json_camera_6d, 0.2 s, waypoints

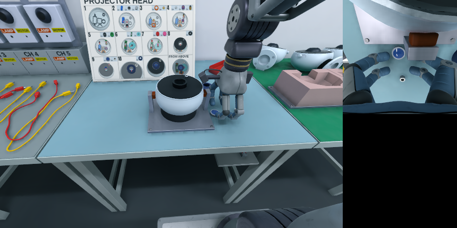R 160 -10 450, -2 73 68, -8 -68 73, 38, tips 18 -27 131, 18 28 131, -18 28 131, -18 -30 131. Base. Head -4 43. Camera 1071, 0 -73 -68
{"arm": {"position": [0.160, -0.010, 0.450], "rotation": [-0.996, 0.046, -0.073, -0.085, -0.677, 0.731], "gripper": 0.038, "thumb": [0.018, -0.027, 0.131], "index": [0.018, 0.028, 0.131], "middle": [-0.018, 0.028, 0.131], "ring": [-0.018, -0.030, 0.131]}, "base": [0.000, 0.000, 0.000], "head": [-0.068, 0.752]}

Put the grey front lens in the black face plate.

{"arm": {"position": [0.160, -0.002, 0.458], "rotation": [-0.997, 0.043, -0.068, -0.079, -0.678, 0.730], "gripper": 0.038, "thumb": [0.018, -0.027, 0.132], "index": [0.018, 0.022, 0.128], "middle": [-0.018, 0.022, 0.128], "ring": [-0.018, -0.022, 0.129]}, "base": [0.000, 0.000, 0.000], "head": [-0.070, 0.752]}
